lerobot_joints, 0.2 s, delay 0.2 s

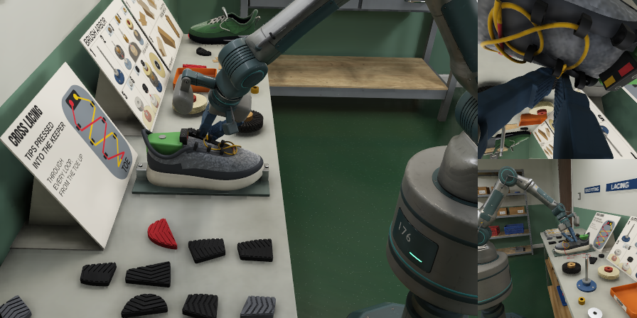R joints 17 28 103 -45 37 124, 584 -283 950, 17 -50 -85, 93 -22 31, 5. Torso joints 118. Base. Camera 849 650 1502, -29 -79 -54, -94 34 2
{"j1.pos": 17.2, "j2.pos": 28.4, "j3.pos": 103.3, "j4.pos": -44.7, "j5.pos": 37.2, "j6.pos": 124.0, "grip.pos": 5, "t1.pos": 118.3, "forward.pos": 0.0, "left.pos": 0.0, "turn_left.pos": 0.0}

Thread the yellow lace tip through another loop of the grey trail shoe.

{"j1.pos": 17.1, "j2.pos": 28.4, "j3.pos": 103.0, "j4.pos": -44.2, "j5.pos": 37.3, "j6.pos": 123.7, "grip.pos": 5, "t1.pos": 118.4, "forward.pos": 0.0, "left.pos": 0.1, "turn_left.pos": 0.0}
